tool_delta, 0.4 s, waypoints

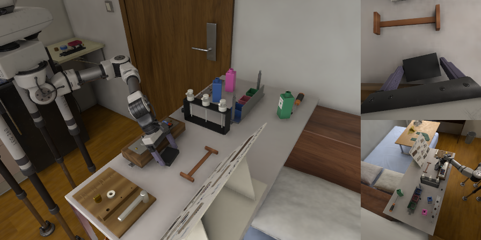R -97 668 688, 40 89 -20, -45 0 -89, 94. Base. Camera 679, -4 59 81, 100 7 0

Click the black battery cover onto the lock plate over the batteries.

R500500500500500500481 B500500500
